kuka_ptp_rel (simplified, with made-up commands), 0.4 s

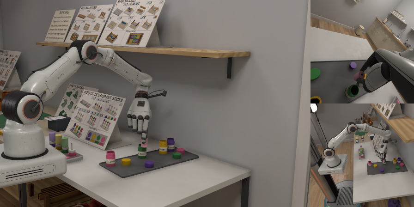R joints -15 51 68 -59 115 111, 643 57 118, -2 -2 -100, -63 -78 3, 13, tips 22 42 176, 21 90 178, 9 62 94, -14 58 84, -30 57 75. Torso joints 517. Base. Camera -338 -1416 626, 57 80 -19, 82 -58 1

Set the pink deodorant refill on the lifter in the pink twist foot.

PTP_REL {A1 -7.15, A2 -9.07, A3 14.37, A4 6.40, A5 -4.36, A6 9.74}
GRIP(0.0)
SET_middle({middle_x 0.2, middle_y 1.2, middle_z -4.6})
SET_ring({ring_x -0.8, ring_y 2.3, ring_z -3.5})
SET_little({little_x -0.6, little_y 0.8, little_z -1.7})
